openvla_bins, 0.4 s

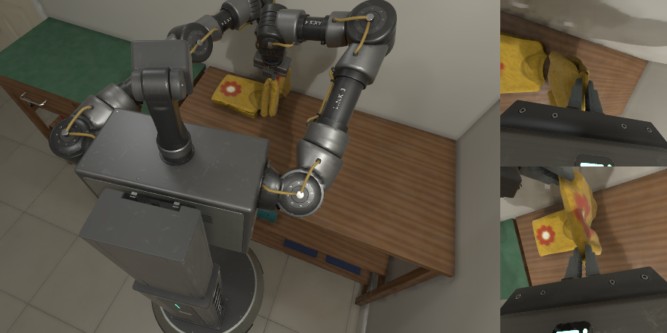R 75 -315 1025, 6 14 99, 93 37 -10, 8. L 118 -422 1096, 44 53 73, 84 4 -54, 8. Base. Camera 942, 4 -54 -84

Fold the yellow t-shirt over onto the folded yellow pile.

123 136 123 125 127 136 18 127 137 122 127 131 136 18 128 128 128
